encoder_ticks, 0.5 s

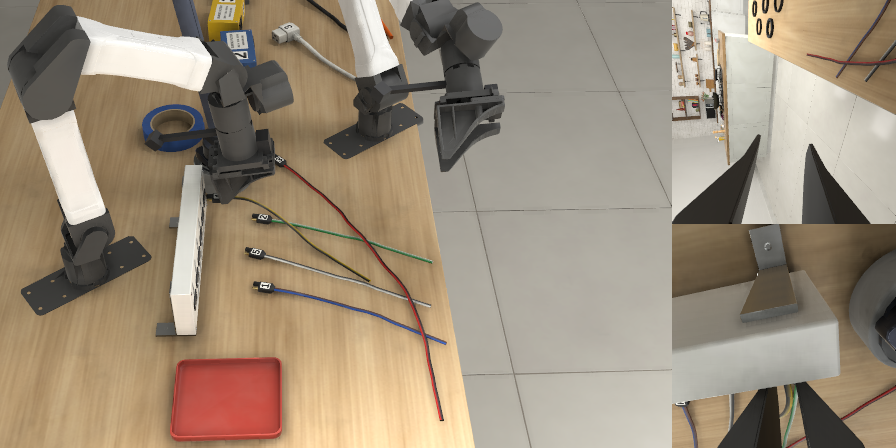R joints 78 -4 120 57 93 24, 102 -64 69, 8 11 -99, -81 59 1, 16. L joints 2 -32 143 5 60 70, 359 168 196, 76 -52 -38, -24 31 -92, 38. Camera 1048 -621 1055, -55 46 -70, 63 78 2
2932,2002,3408,2698,3104,2317,16,2074,1679,3679,2101,2735,2846,38

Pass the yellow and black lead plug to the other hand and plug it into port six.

2936,1991,3416,2699,3104,2320,6,2074,1679,3678,2101,2735,2846,37
